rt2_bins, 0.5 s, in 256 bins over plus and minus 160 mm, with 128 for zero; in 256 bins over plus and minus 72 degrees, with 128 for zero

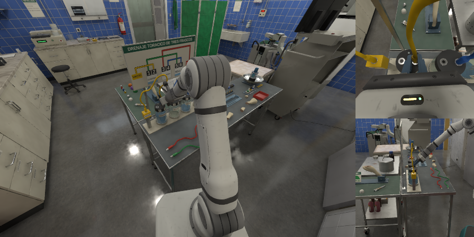R 715 154 194, 61 41 -68, 56 -83 0, 14. Base. Camera 4 138 701, 72 -10 -69, -14 -99 0

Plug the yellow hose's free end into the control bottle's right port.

0 129 129 109 126 130 128 255 128 128 128
